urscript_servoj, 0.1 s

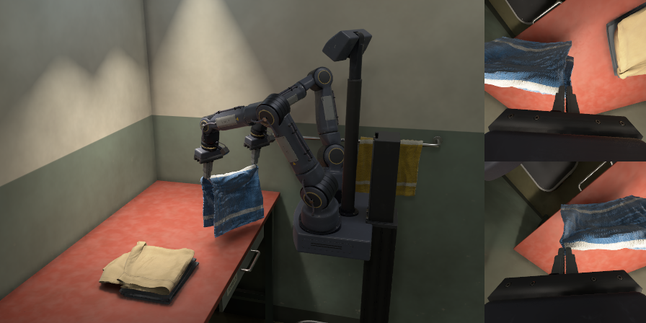R joints -24 14 10 111 -33 66 81, 385 -108 1117, 16 -11 -98, 54 84 0, 2. L joints -15 28 3 86 -19 62 -8, 524 110 1118, 17 -11 -98, 54 84 0, 3. Torso joints 583. Base. Camera -132 1782 1768, 28 -91 -32, -96 -28 -2
servoj([-0.4163, 0.2479, 0.1706, 1.9332, -0.5731, 1.1514, 1.4130]) # right
rq_move(249) # right
servoj([-0.2681, 0.4956, 0.0471, 1.5019, -0.3377, 1.0753, -0.1413]) # left
rq_move(249) # left
set_torso([0.583])
set_base([0.000, 0.000, 0.0000])

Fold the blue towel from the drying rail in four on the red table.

servoj([-0.3794, 0.1899, 0.1788, 1.9815, -0.5346, 1.1355, 1.2824]) # right
rq_move(254) # right
servoj([-0.3205, 0.4310, 0.0231, 1.6068, -0.3513, 1.0796, -0.0050]) # left
rq_move(255) # left
set_base([0.000, 0.000, 0.0004])
